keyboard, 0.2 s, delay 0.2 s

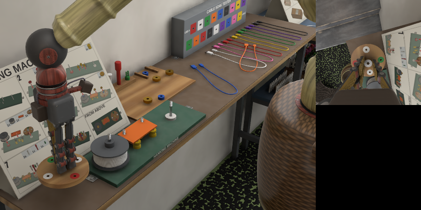R -223 648 858, 0 100 0, -65 0 76, 23. Base. Camera 761, 0 51 86, 100 0 0

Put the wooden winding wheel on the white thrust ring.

> d25 r15 w35 q1 x23
